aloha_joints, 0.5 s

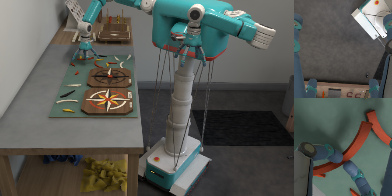R joints 29 100 -67 101 94 -50 -47, 301 -585 43, 1 -1 -100, 55 84 0, 6, tips 0 -10 112, 86 0 117, 0 10 112, -87 0 116. L joints 79 58 -54 113 -81 103 -18, 404 207 293, 0 0 -100, 0 -100 0, 126, tips 0 73 123, 73 0 123, 0 -73 123, -73 0 123. Torso joints 539. Base. Camera 1548 732 793, -73 -47 -50, -57 82 5
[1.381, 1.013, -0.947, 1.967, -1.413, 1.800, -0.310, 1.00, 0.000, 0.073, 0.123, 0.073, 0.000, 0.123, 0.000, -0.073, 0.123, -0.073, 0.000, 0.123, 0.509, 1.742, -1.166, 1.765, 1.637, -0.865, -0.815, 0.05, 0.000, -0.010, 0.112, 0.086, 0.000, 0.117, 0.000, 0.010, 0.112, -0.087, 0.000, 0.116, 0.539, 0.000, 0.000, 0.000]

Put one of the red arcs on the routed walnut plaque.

[1.377, 1.013, -0.949, 1.971, -1.417, 1.796, -0.308, 1.00, 0.000, 0.073, 0.123, 0.073, 0.000, 0.123, 0.000, -0.073, 0.123, -0.073, 0.000, 0.123, 0.666, 1.589, -1.157, 1.847, 1.487, -1.042, -0.195, 0.00, 0.000, -0.007, 0.109, 0.085, 0.000, 0.117, 0.000, 0.005, 0.108, -0.086, 0.000, 0.116, 0.542, 0.000, 0.000, 0.000]
